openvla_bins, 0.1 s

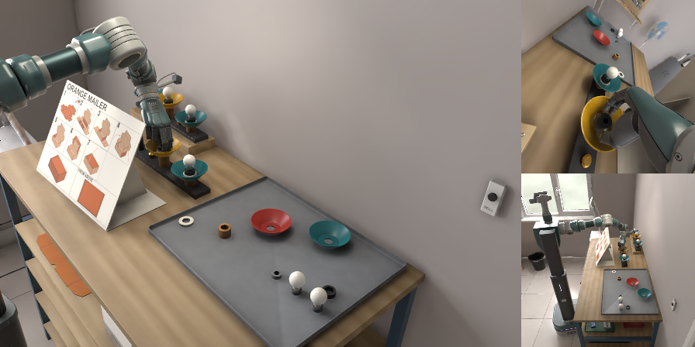R -301 -90 1467, -4 85 52, 48 47 -74, 39, tips 16 20 124, 23 74 126, 6 73 125, -10 40 66, -22 39 60. Base. Camera 787, 3 -86 -52

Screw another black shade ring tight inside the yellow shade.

128 128 128 129 95 109 102 127 129 128 128 127 128 128 128 128 128 128 128 128 128 128 128 128 128
